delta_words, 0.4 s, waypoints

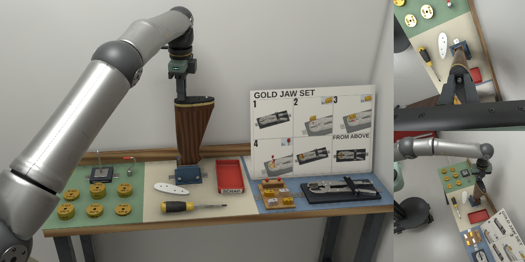R -51 510 1071, 0 100 -1, 20 1 98, 15. Camera 821, -1 51 86, 100 1 0

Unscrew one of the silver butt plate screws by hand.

R right 0 cw 5 close 15
